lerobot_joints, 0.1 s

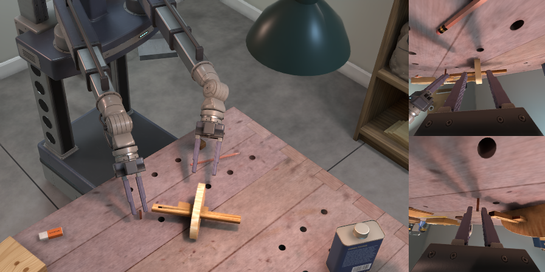R joints 27 104 91 -2 -42 2, 738 -520 38, 65 -35 -67, 47 88 0, 21. L joints -26 140 165 38 -45 -48, 789 -308 66, 45 -70 -56, 84 54 0, 46. Torso joints 570. Camera 1488 -1166 1268, -46 56 -69, 75 66 3
{"right_j1.pos": 26.5, "right_j2.pos": 103.8, "right_j3.pos": 90.8, "right_j4.pos": -1.9, "right_j5.pos": -42.3, "right_j6.pos": 2.4, "right_grip.pos": 26, "left_j1.pos": -26.2, "left_j2.pos": 139.7, "left_j3.pos": 164.9, "left_j4.pos": 37.7, "left_j5.pos": -44.8, "left_j6.pos": -47.6, "left_grip.pos": 58, "t1.pos": 569.7}

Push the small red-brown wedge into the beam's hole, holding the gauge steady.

{"right_j1.pos": 26.6, "right_j2.pos": 103.7, "right_j3.pos": 90.7, "right_j4.pos": -1.7, "right_j5.pos": -42.3, "right_j6.pos": 2.3, "right_grip.pos": 0, "left_j1.pos": -26.2, "left_j2.pos": 139.7, "left_j3.pos": 165.0, "left_j4.pos": 37.7, "left_j5.pos": -44.8, "left_j6.pos": -47.6, "left_grip.pos": 58, "t1.pos": 569.7}
